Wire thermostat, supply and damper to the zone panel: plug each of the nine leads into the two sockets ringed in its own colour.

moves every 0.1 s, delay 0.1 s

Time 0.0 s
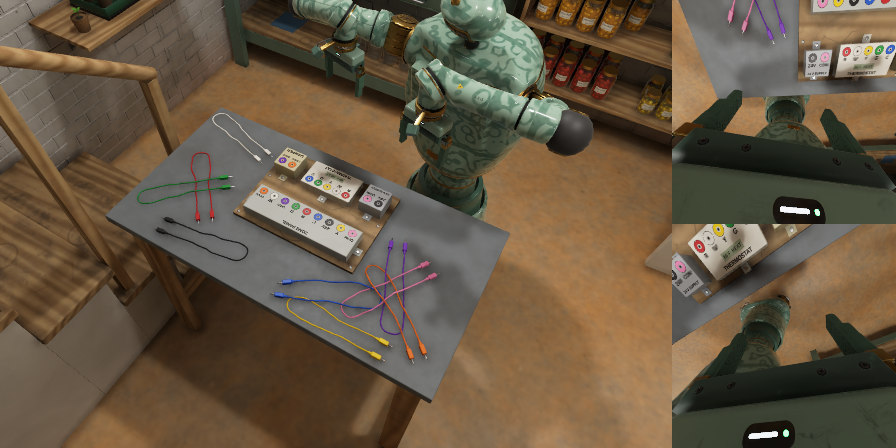C555 R509737536500600500430500572110e478707595 L557728462500600500431500572110e621677427

hold
R501497501 L501497501
R501491501e503489503 L501491501e504487505
R501483501e506479505 L502483501e506476509
R502476501499500501500e507473506 L502475502499500501500e507470511
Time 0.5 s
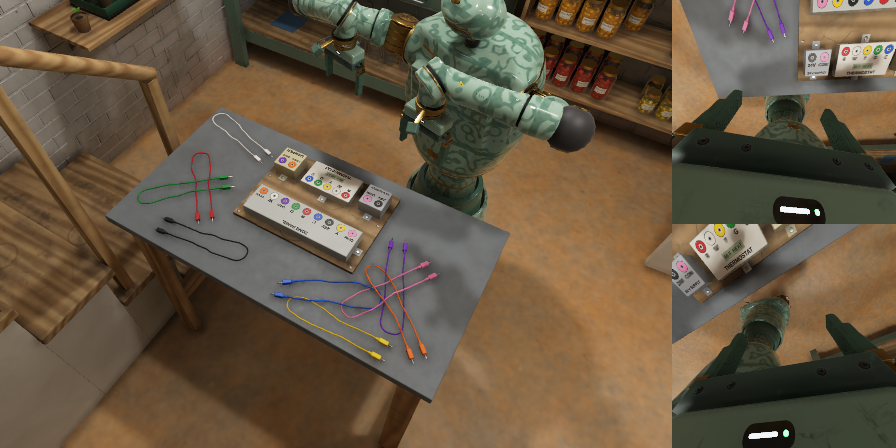C555 R509734536500600501430500572110e478705596 L557725462500600500431500572110e621675428

R502472501e507472504 L502472502e506471511
R500475500e506474503 L500475500e505474509
R500478500e505476503 L500478499e503477507
R500479500e505477503 L500479499e503478506
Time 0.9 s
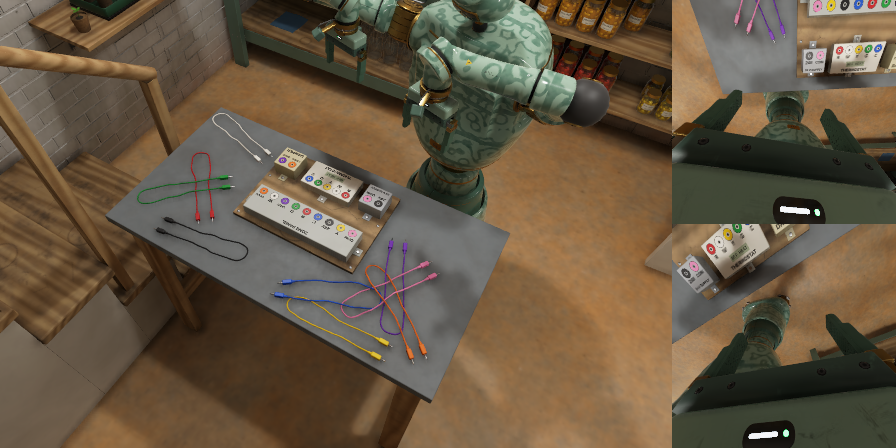C555 R509723536500600500430500572110e481694598 L557714462500600500431500573110e624663433

R500480501e505477503 L501480500e502478506
R500480501e505477503 L500479501e502478506
R500479500e505476503 L499480500e502478506
R500480499e504477502 L500481500e501479505
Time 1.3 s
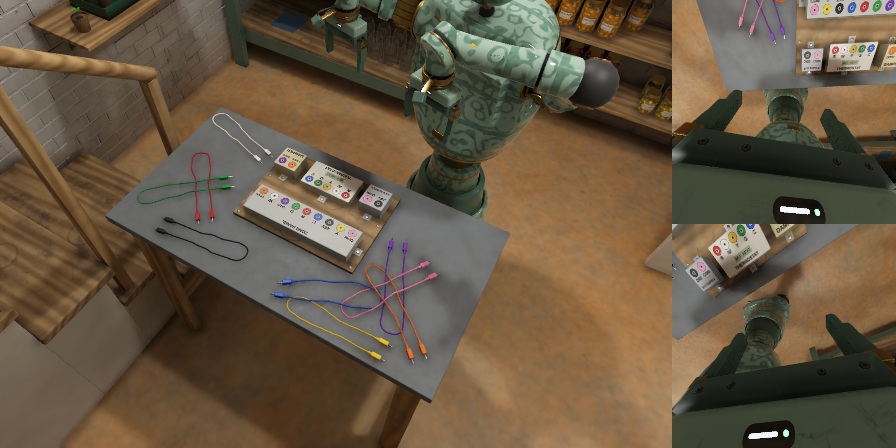C555 R509714536500600500430500572110e483684599 L557705462500600500431500572110e625653436

R500483499500500500500e504478502 L500483499e501480503
R500489500e503482502 L500488499501500500500e500483502
R500495500e502491501
R500499500500500499500
